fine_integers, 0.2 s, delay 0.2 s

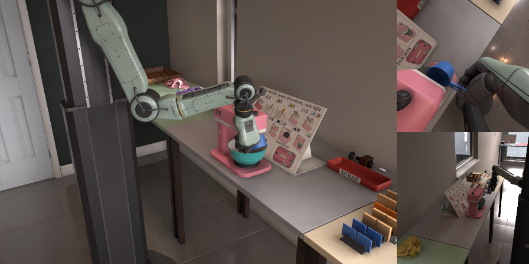R 241 448 971, -73 11 -67, 68 4 -73, 2, tips 20 45 148, 30 66 150, 7 65 149, -13 51 67. Base. Camera 1277 -299 1549, -81 44 -39, 49 87 -3
24113,44753,97101,-17010,-16944,6343,192,1951,4497,14822,3012,6649,14957,719,6548,14919,-1342,5133,6733,0,0,0

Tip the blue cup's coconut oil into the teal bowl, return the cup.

27402,45034,97256,-16255,-15290,6801,0,2391,7898,13219,2761,5255,14396,664,5144,14245,-1340,5137,6726,6,-1,1
